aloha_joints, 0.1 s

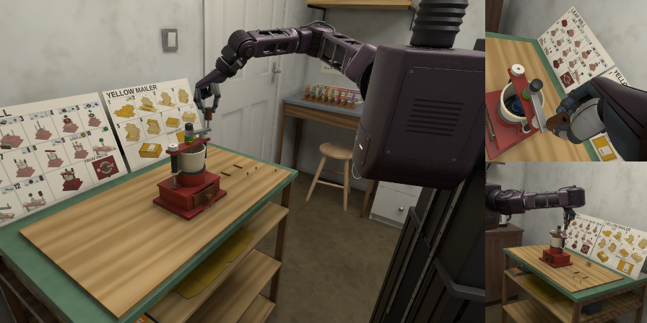R joints 115 64 -114 112 76 -57 44, 511 -236 290, -2 2 -100, 99 16 -2, 14, tips 12 23 105, 20 48 106, 5 50 105, -9 36 47, -18 36 43. Torso joints 720. Base. Camera 238 556 523, 18 -88 -43, -97 -22 5
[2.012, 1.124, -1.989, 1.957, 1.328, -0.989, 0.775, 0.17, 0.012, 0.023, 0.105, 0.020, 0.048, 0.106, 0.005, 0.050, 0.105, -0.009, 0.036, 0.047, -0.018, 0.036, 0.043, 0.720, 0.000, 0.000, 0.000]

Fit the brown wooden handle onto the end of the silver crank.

[1.968, 1.121, -1.999, 1.961, 1.279, -0.955, 0.803, 0.01, 0.013, 0.036, 0.101, 0.019, 0.042, 0.104, 0.005, 0.044, 0.102, -0.009, 0.035, 0.048, -0.018, 0.036, 0.043, 0.720, 0.000, 0.000, 0.000]
